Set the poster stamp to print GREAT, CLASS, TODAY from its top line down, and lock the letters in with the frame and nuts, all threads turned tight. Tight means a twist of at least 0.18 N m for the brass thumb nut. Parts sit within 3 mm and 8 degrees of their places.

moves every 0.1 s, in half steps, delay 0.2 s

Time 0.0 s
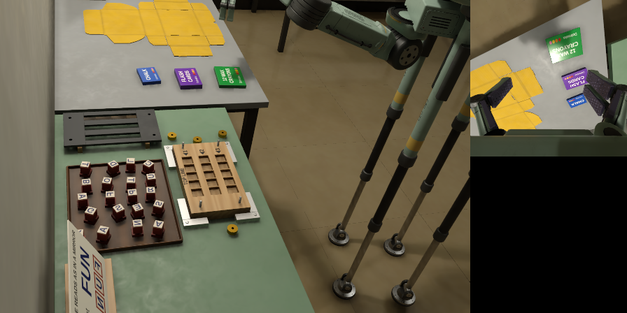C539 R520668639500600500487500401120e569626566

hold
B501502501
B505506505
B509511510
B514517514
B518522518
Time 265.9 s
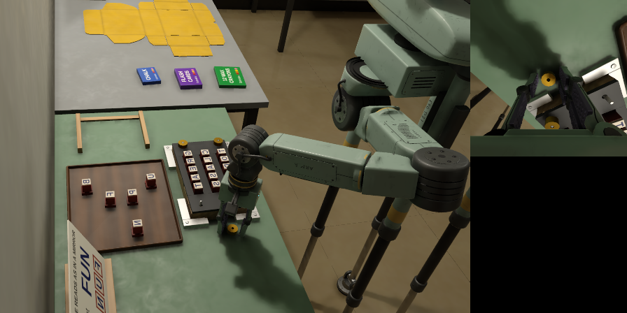C539 R530716445500600500404500529035e610634410

hold
hold
hold
hold
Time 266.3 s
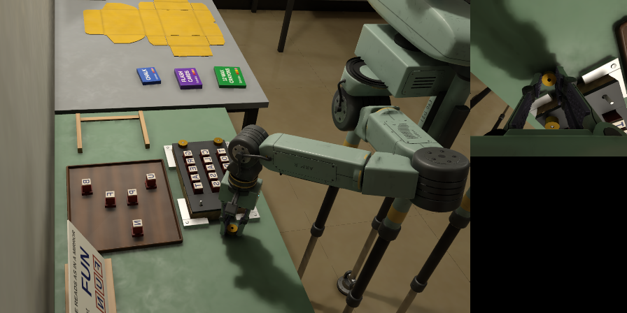C539 R530716445500600500404500529024e610634410

R500500500500500500492
hold
hold
hold
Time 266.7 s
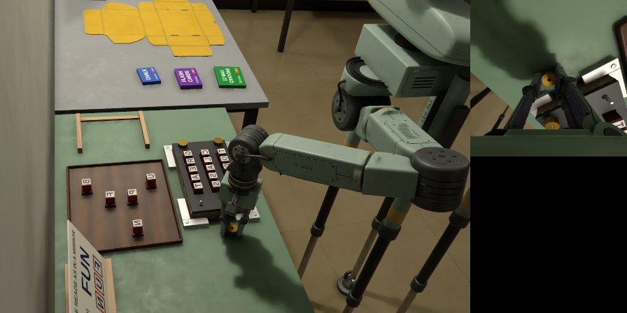C539 R530716445500600500404500529023e610634410

hold
R500488500
R500470500
R493448504500492498500
R481434512500482498500
R463440524500464500500e463484501
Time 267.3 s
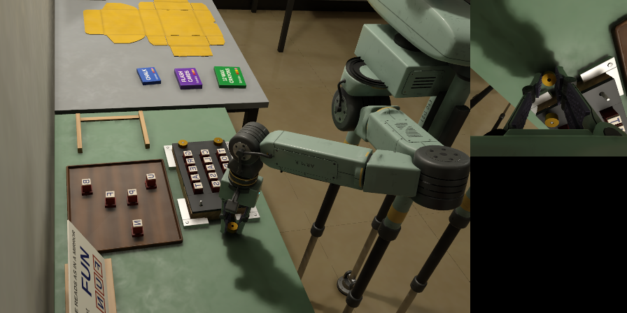C539 R529710445500600500404500527023e611631411

R448450535500448500500e437500497
R436470544500438500500e419492501
R433488546500434500500e415478510
R443502540500442500500
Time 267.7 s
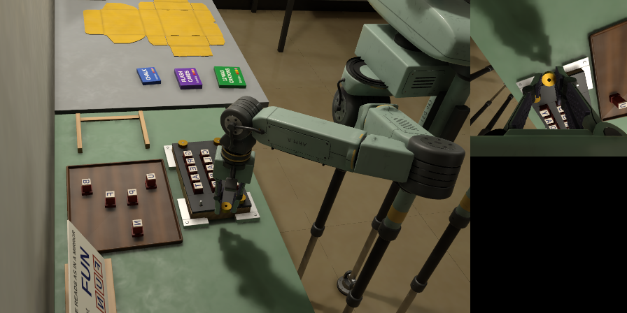C539 R521699451500600500400500499023e598628411

R456508530501456502500
R473508518501474502500
R486506507500486502500
hold
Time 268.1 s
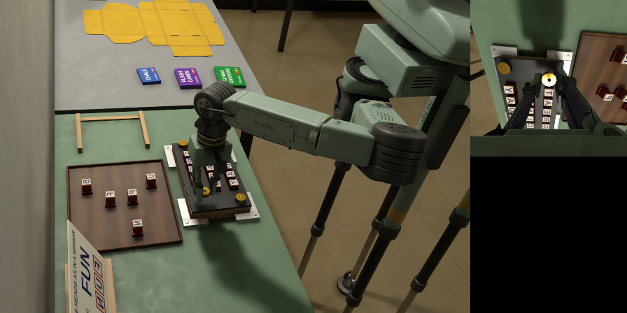C539 R509700459501600500408501460023e586625414

R500500502500498500500
R500500500
R500500500
hold
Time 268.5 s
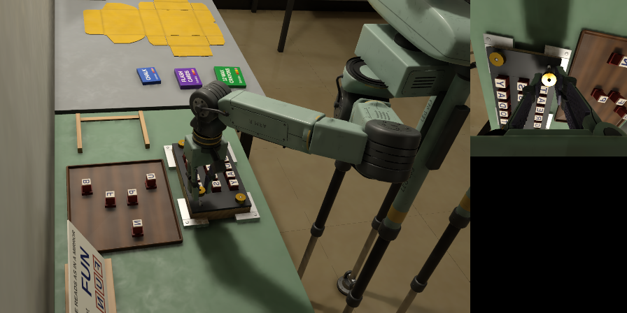C539 R508701459500600500410500457023e585624414

hold
hold
R502502492
R505504487
R506506485
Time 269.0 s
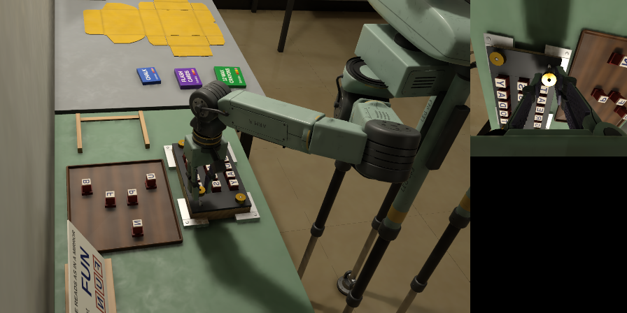C539 R508701459500600500410500457023e585625414

R505508487
R504508493
R503506497
hold
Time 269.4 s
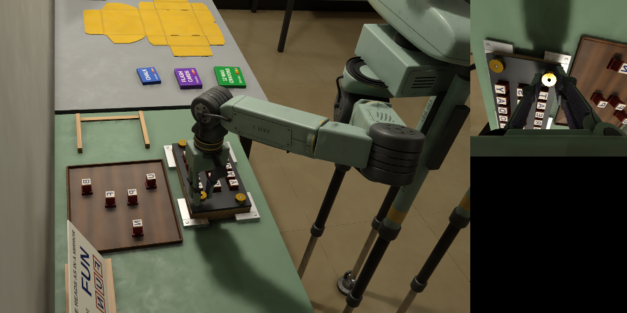C539 R509702456500600500410500457023e587626413

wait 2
R500502500
R500504500
R500506500
R500506500
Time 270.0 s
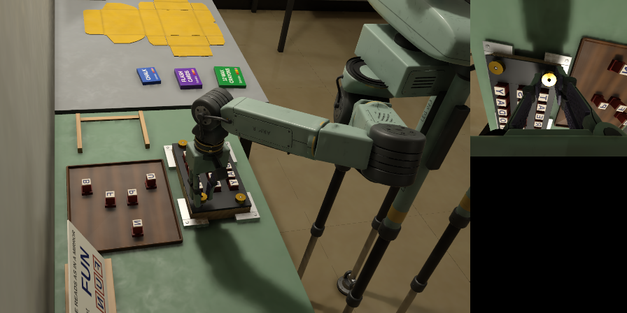C539 R510703456500600500410500457023e587626413

R500506500
R500510500
R500510500
R500508500
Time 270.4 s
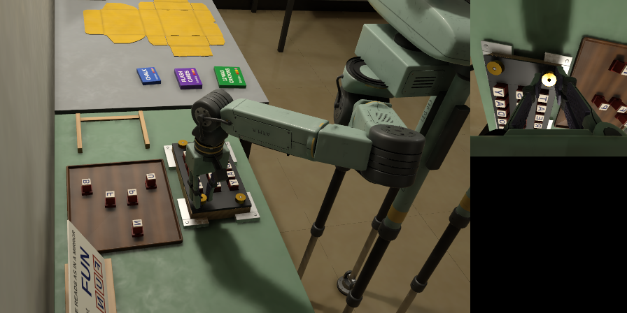C539 R510705456500600500410500457023e587627413

R500506500
hold
hold
R500502498500528500500
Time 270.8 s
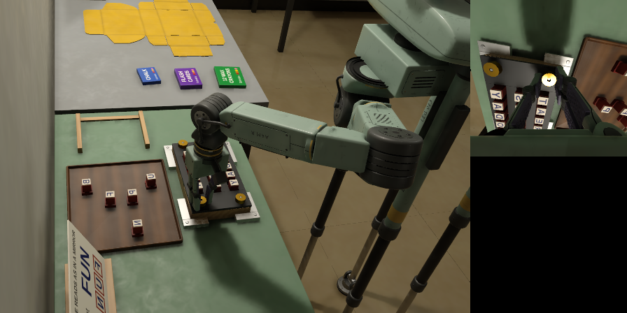C539 R510706456500600500410500457023e587627413

R500502498500558500500
R500502498500584500500
R499502498500602500500
R499502498500612500500
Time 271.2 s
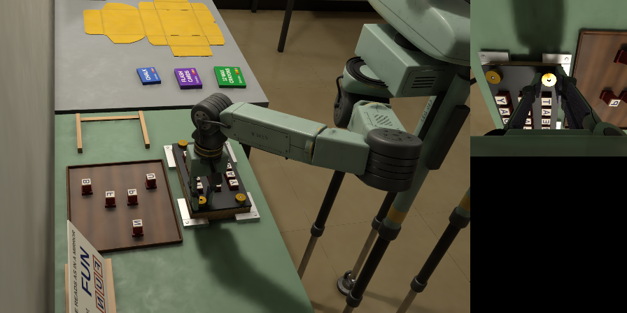C539 R510706456500600500401500484023e587630412

R499502498500614500500e500536490
R499502498500612500500
R499502498500612500500
R499502498500614500500
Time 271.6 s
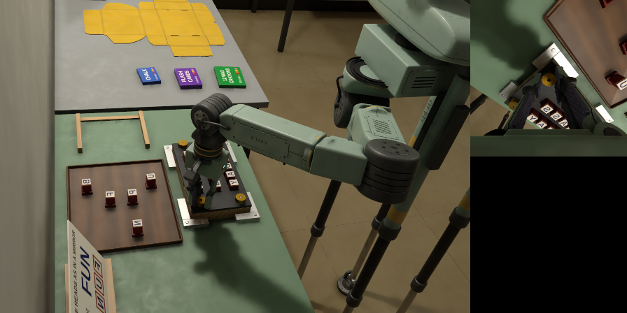C539 R510706456500600500421500562023e587636410

R499502498500612500500
R499502498500612500500
R499502498500612500500
R499502498500612500500
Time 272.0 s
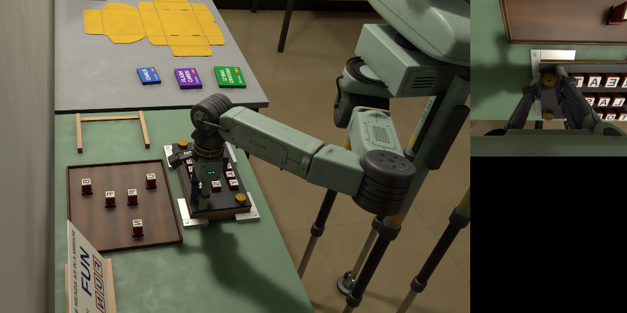C539 R509706456500600500493500600023e587641409

R498502500500612500500
R498502500500612500500
R498502500500612500500e497524497
R498502500500614500500
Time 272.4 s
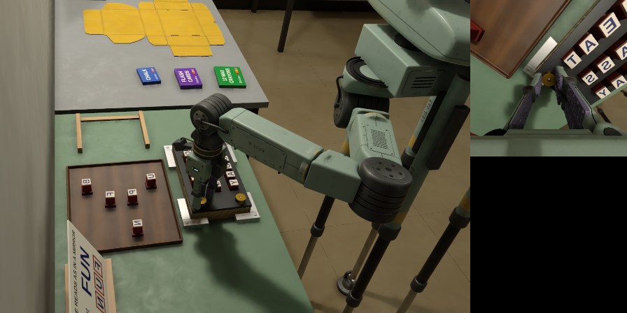C539 R509706456500600500576500565023e586645408

R498502500500612500500
R498502500500614500500
R499502498500614500500
R500502498500612500500
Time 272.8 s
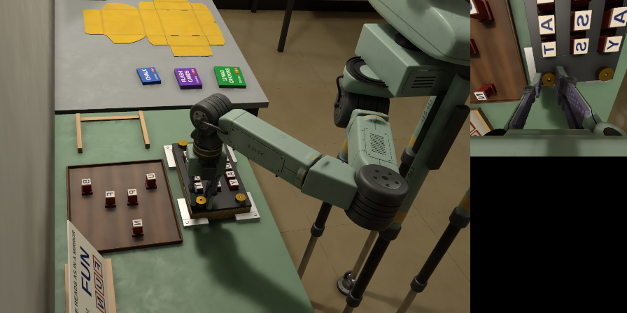C539 R509706456500600500600500496023e586649408

R500502498500612500500
R500502500500610500500
R500502498500612500500e498520500
R500502498500612500500
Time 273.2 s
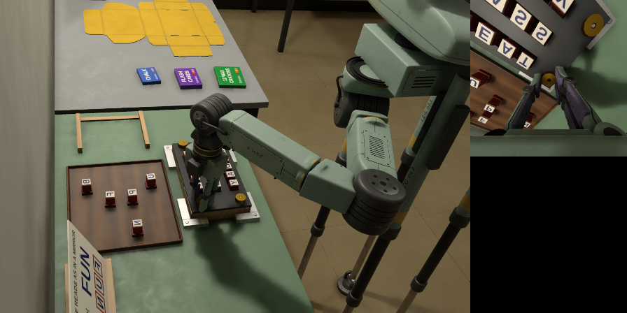C539 R509706456500600500564500423023e585651408

R500502498500610500500
R500502498500592502500
R500502498500568502510
R499502498500512500509
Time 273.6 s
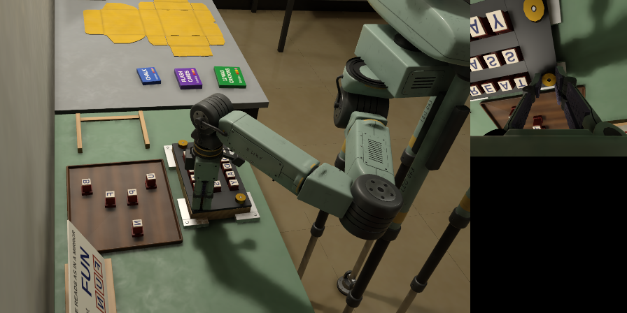C539 R509706456500600500482500402023e585654408

R499502498500456500500
R498500500500414500500
R500500500500392500500
R500500500500384500500
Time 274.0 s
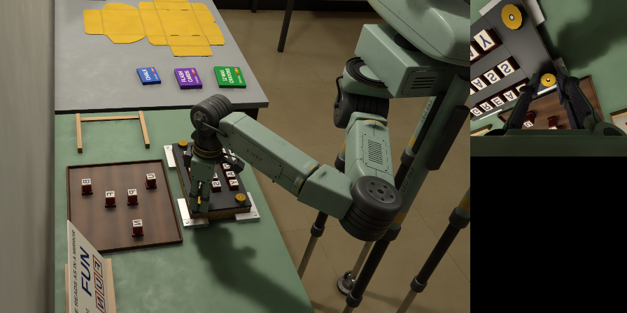C539 R509706456500600500493500400032e585654408

R500500500500382500500e500492500
R498500500500384500500
R498500500500382500500
R500500498500382500500
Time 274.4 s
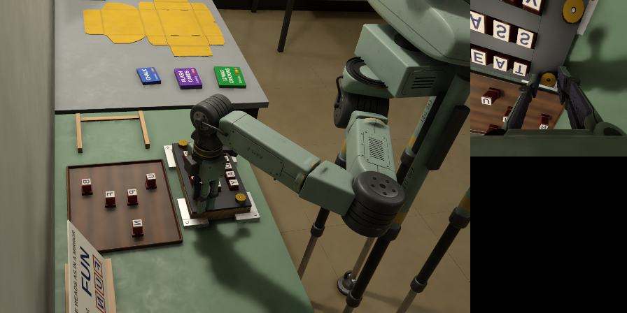C539 R509706456500600500578500438032e585651408

R500500500500382500500
R500500500500384500500
R500500500500382500500
R500500498500384502500
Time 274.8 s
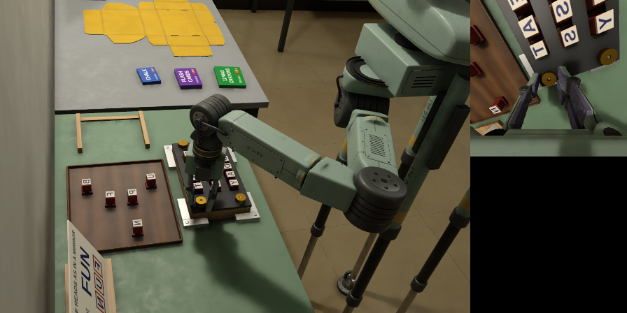C539 R509706456500600500598500522032e585647408

R500498498500382502500e504490501
R500500500500384500500
R500500500502380500500
R502500500500382500500
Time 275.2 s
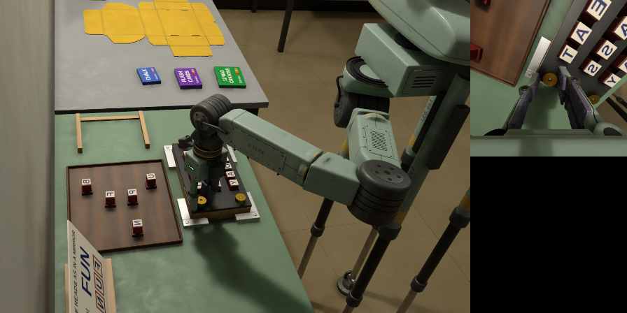C539 R509706455500600500546500589032e586644408

R502500500500382500500
R500500502500382500500
R500500500500380500500
R502500500500384500500
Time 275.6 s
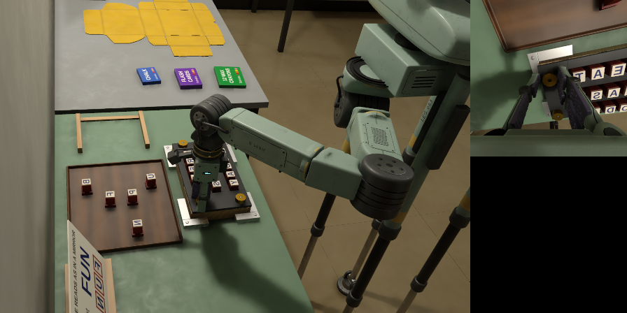C539 R509706456500600500460500592032e586639409

R502500500500384502500
R500500500500380502500
R500498500500382500500
R500500502502384500500e500478508
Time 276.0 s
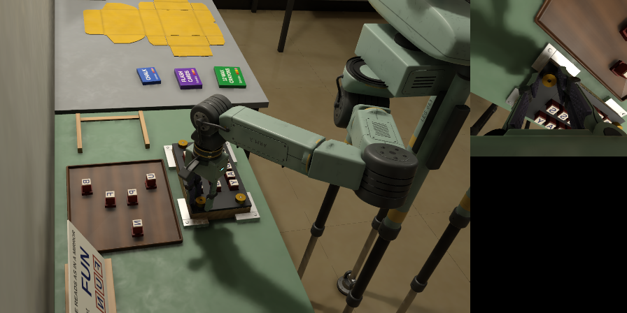C539 R510706456500600500408500539032e587633411

R500500502502386500500
R500500500500400500500
R500498500500424500500
R500500500500458500500
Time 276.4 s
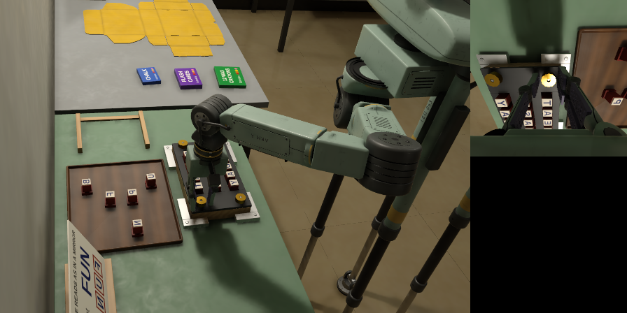C539 R509706456500600500410500456032e587627413

hold
R500500500500498500500
hold
R500500500500506500486
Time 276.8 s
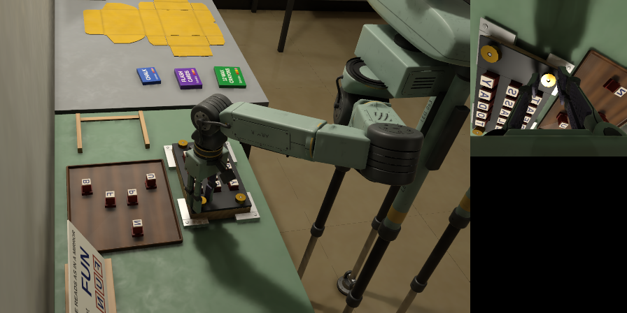C539 R509706456500600500425500434032e587625413

R500500500500530500500
R500500500500558500500
R500500500500588500500e500528490
R499500498500608500500
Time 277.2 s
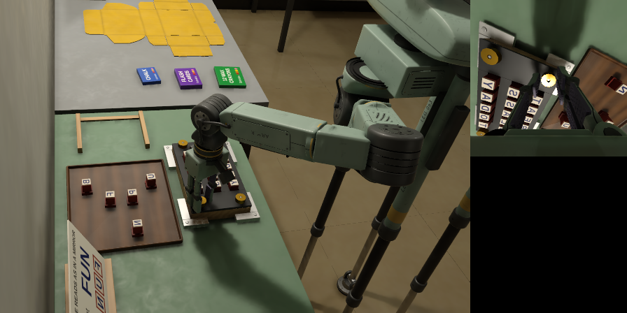C539 R510706456500600500416500446024e587627413

R499500498500614500500
R499500498500618500494
R499500498500618500500e500530492
R499500498500616500500
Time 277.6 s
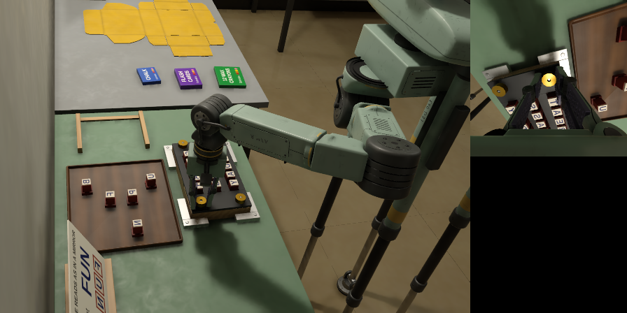C539 R510706456500600500406500533023e587634411

R498500500500618500500
R498500500500620500500
R498500500500616500500
R498500500500616502500
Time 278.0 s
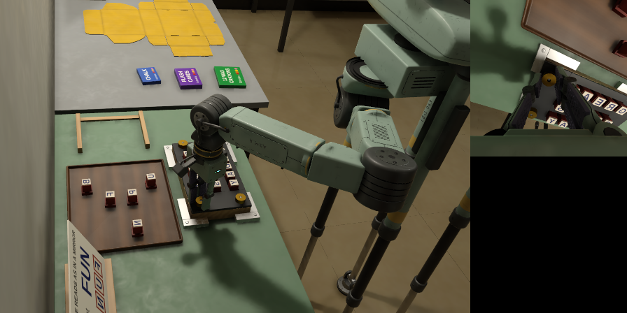C539 R509706456500600500465500594023e586639409

R498500500500616502500e499528496
R498500500500616500500
R498500500500618500500
R498500500500616500500
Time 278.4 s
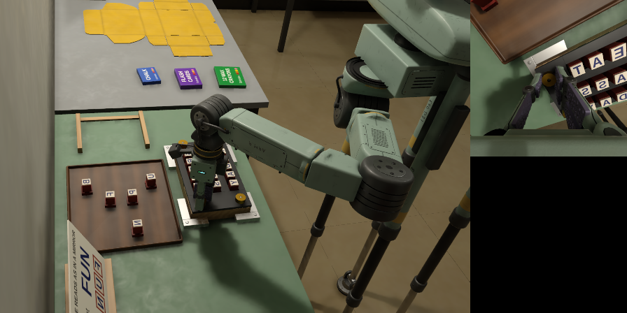C539 R509706456500600500550500587023e586644408

R500500500500618500500
R500500500500618500500
R500500500500618500500
R500500500500618500500
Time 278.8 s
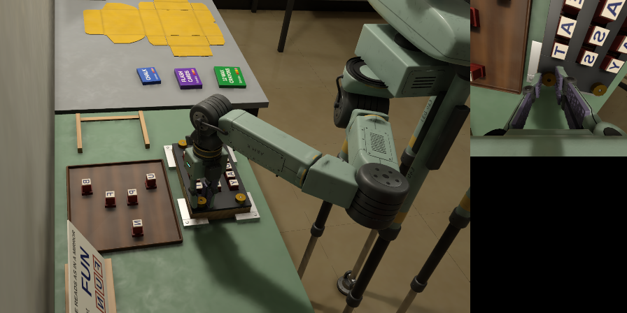C539 R509706456500600500598500518023e586648408

R500500500500618500500
R500500500500618500500e499520498
R500500500500616500500
R500500500500618500500
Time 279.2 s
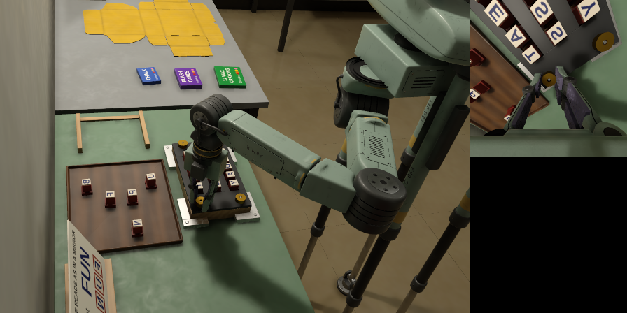C539 R509706456500600500583500444023e585651408

R500500498500618500500
R500500498500616500500
R500500498500600500500
R500500498500572500510
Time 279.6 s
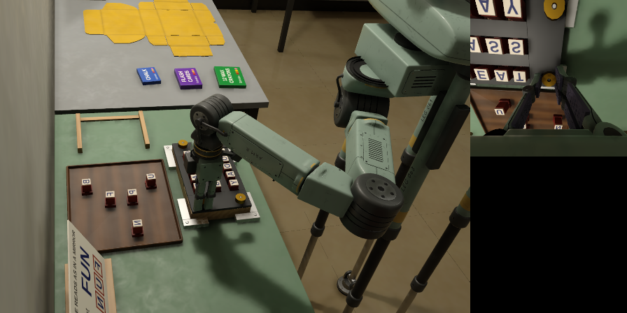C539 R509707456500600500511500401023e585654408

R500500498500514500509
R498500500500456500500
R500500500500414500500e500498500
R500500500500392500500
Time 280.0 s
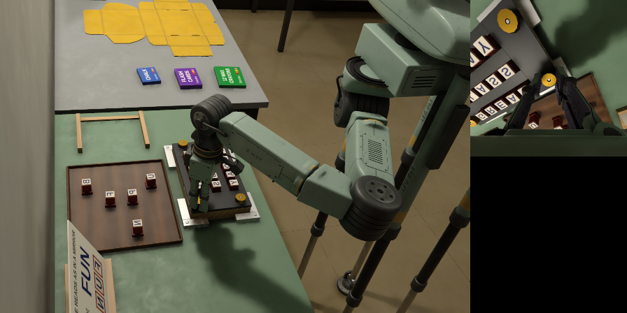C539 R509707456500600500486500401033e585654408

R500500500500384500500
R500500500500382500500
R500500500500382500500
R498500500500382500500
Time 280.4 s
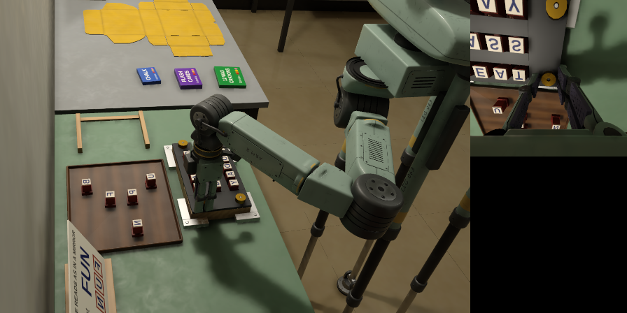C539 R509706456500600500555500416032e585652408

R498500500500382500500
R500500500500384502500e502494500
R500500498500384502500
R500500498500384500500
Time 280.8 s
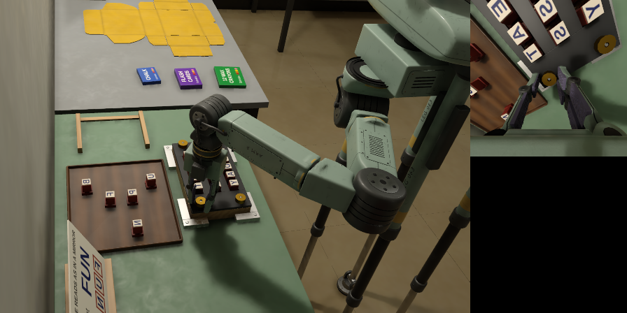C539 R509707456500600500600500501032e585649408

R500500500500380500500
R500500500500384500500
R502498500502384500500
R502498500501382502500
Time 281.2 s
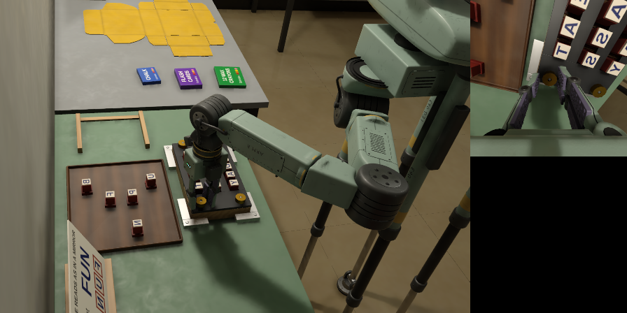C539 R509707456500600500563500577032e586645408

R500500500500380500500
R500500500500384500500
R500500500500382500500
R502500500500382500500
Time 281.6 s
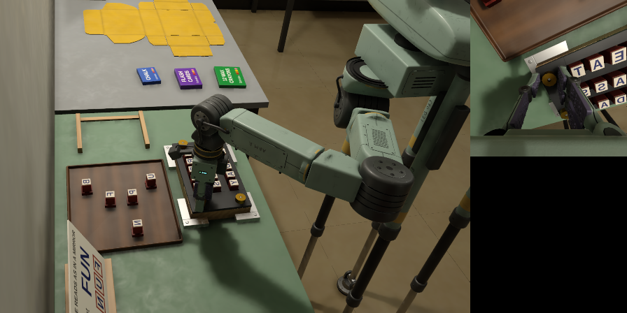C539 R509706456500600500481500598032e586641409

R500500500500382500500e499484504
R500500500500382500500
R500500500500382500500
R501500502500382500500
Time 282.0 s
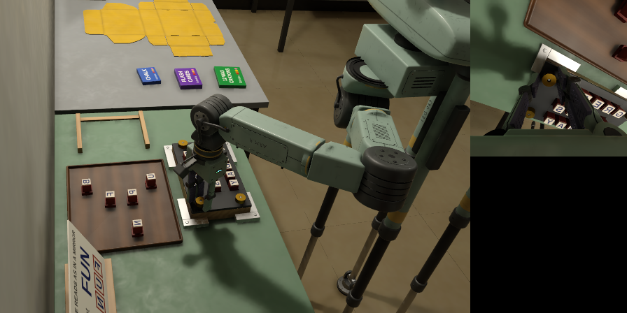C539 R509707456500600500413500549032e587636410

R501500502500384500500
R500500500500386500500
R500500500500402502500
R500500500500426502500
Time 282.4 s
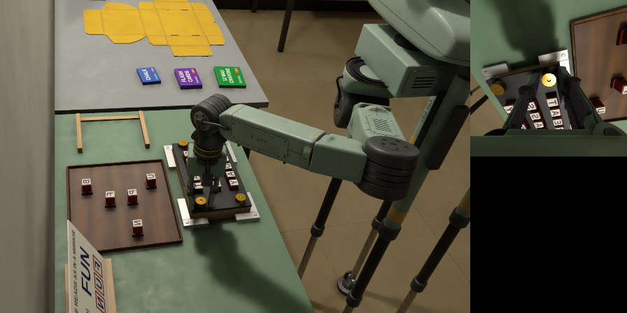C539 R510707456501600500404500473032e587629412

R500500500500456500500e502496500
hold
hold
hold
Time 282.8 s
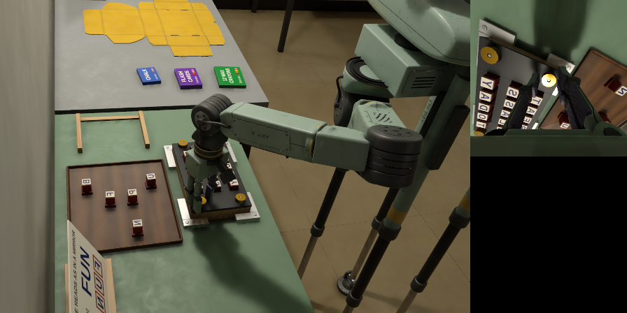C539 R510707456500600500426500433032e587627413

R500500500500530500486
R500498500500562500500
R500498500500588500500
R500500500500608500500
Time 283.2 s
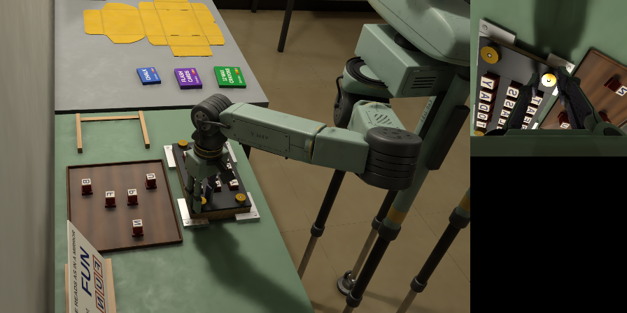C539 R510706456500600500413500451028e587629412

R499500498500616500500
R499500498500620500500
R498500500500620500494e498534491
R498500500500620500500
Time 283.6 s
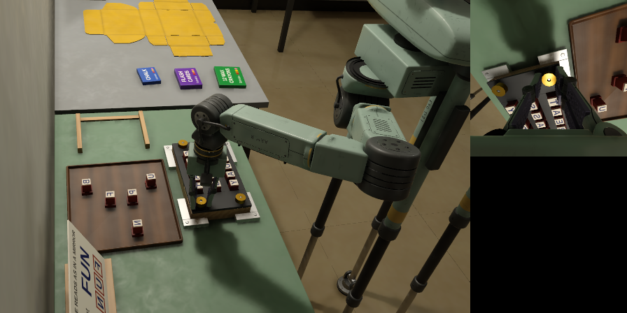C539 R510706456500600500402500521023e587634410

R498500500500618500500
R498502500500618500500
R498502500500618500500
R498502500500620500500
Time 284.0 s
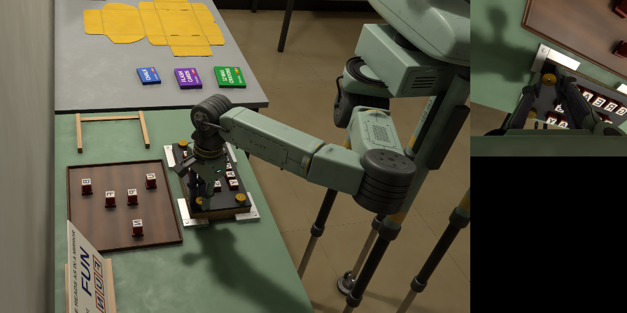C539 R509706456500600500463500593023e587640409

R498502500500620500500
R498502500500618500500
R500502500500618500500e499522498
R500502500500618500500
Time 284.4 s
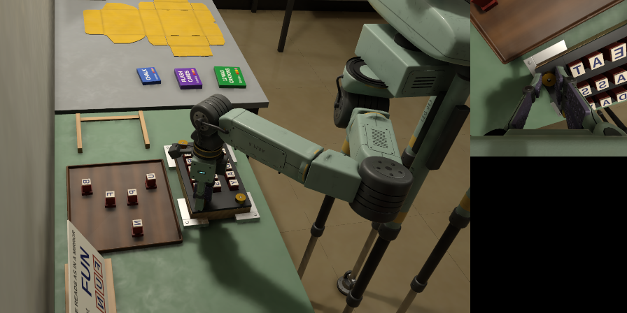C539 R509706456500600500549500587023e586644408

R500502500500618500500
R500502500500618500500
R500502500500618500500
R500502500500620500500
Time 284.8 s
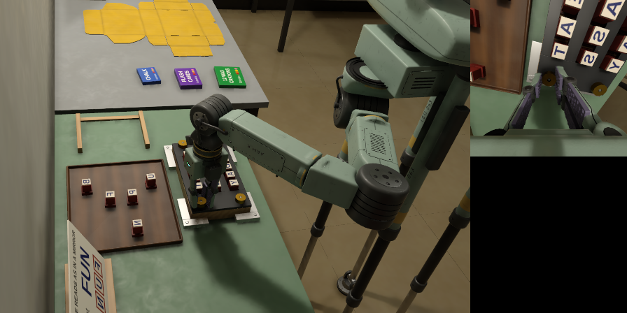C539 R509706456500600500598500518023e586648408

R500502500500618500500
R500502500500618500500e499520498
R500502500500616500500
R500502498500618500500
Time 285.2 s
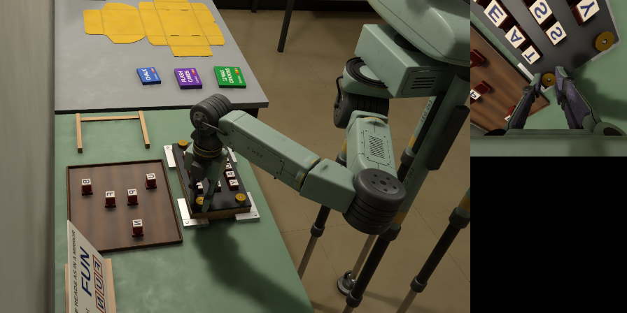C539 R509706456500600500576500435023e585652408

R500502498500616500500
R500502498500614500500
R500502498500600500500
R500502500500572500510
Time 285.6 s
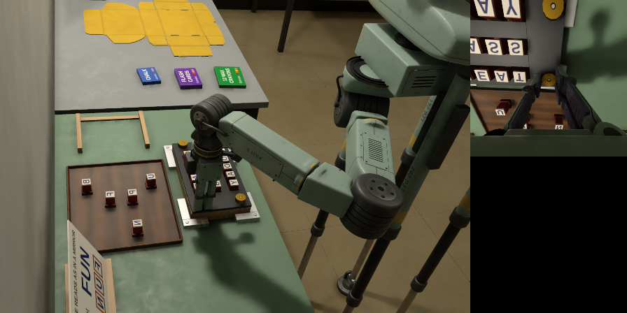C539 R509706456500600500500500400023e585654408

R500502500500512500508e502508499
R500500500500456500500
R500498500500414500500
R498498500500392500500
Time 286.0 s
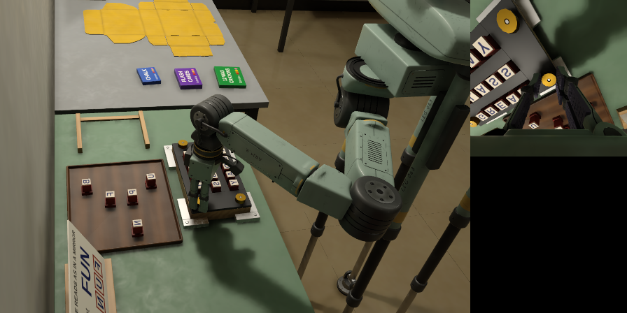C539 R509707456500600500485500401031e585655408

R498500500500384500500
R498500500500384500500e500492500
R500500500500384500500
R500502498500380500500
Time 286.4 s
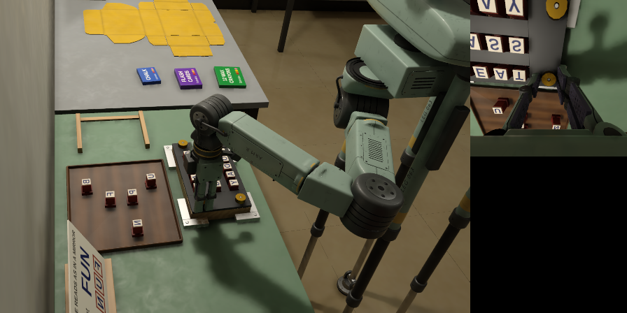C539 R509707456500600500554500416031e585652408

R500500498500380502500
R500500500500384502500
R500500500500384500500
R500500500500382500500
